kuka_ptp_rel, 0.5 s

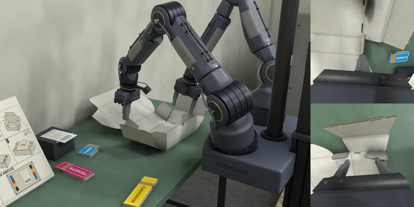R joints -24 35 -15 122 -47 18 -36, 424 -143 872, 24 0 -97, -97 1 -24, 78. L joints -23 52 -16 86 -12 43 21, 550 99 876, 10 0 -99, 0 100 0, 0. Torso joints 524. Base. Camera -388 1267 1483, 53 -78 -34, -82 -57 1

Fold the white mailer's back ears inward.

R: PTP_REL {A1 0.15, A2 0.03, A3 0.14, A4 -0.12, A5 0.09, A6 0.10, A7 -0.14}
R: GRIP(78.3)
L: PTP_REL {A1 -12.10, A2 -6.37, A3 -9.13, A4 21.97, A5 -5.32, A6 -21.92, A7 10.41}
L: GRIP(0.4)
